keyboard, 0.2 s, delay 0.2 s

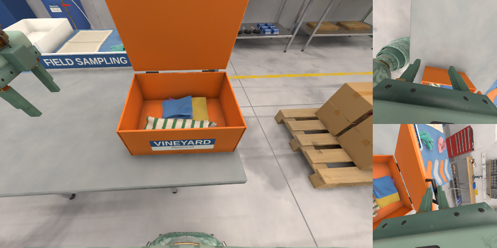R -22 17 452, -21 60 78, -2 -80 61, 14. L -328 227 255, 1 100 1, -3 -1 100, 70. Base. Head 0 52. Camera 468, 0 78 62, 100 0 0

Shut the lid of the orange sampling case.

R> f6 s21 k1 x1
